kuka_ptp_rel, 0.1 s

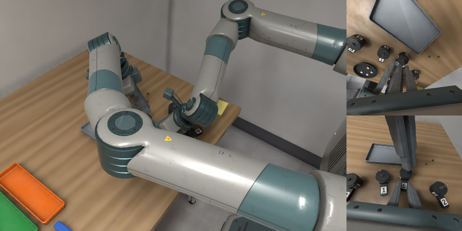R joints 90 7 -110 110 -133 90 -60, 623 24 19, 63 -11 -77, -17 -99 0, 21. L joints 90 14 -94 63 -64 87 -92, 665 15 82, -31 -27 -91, 66 -75 0, 9. Torso joints 628. Camera 297 542 726, 31 -62 -72, -86 -50 6

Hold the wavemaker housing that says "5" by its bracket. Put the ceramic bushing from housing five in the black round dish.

R: GRIP(0.5)
L: PTP_REL {A1 0.66, A2 1.34, A3 -0.07, A4 1.70, A5 0.44, A6 0.15, A7 0.43}
L: GRIP(0.2)
